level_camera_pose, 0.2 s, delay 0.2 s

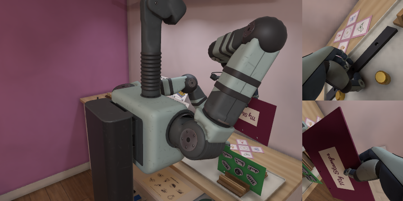R 376 301 797, 14 97 -20, 80 0 60, 0, tips 13 34 104, 18 45 106, 3 44 104, -10 42 102. L 404 689 1033, 3 100 2, -76 4 -65, 14, tips 14 -20 90, 14 -58 91, 5 -36 62, -9 -34 55. Base. Camera 690, 0 34 94, 100 0 0
R594575449514597480580500560000t500500500i500500500m500500500r500500500 L601672508503600502424504435014t500500500i500500500m500500500r500500500 B500500500

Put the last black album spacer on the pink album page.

Rt501531482i499478488m502492495r500497498 L601673508502600502424502435008t501496500i501505500m500499499
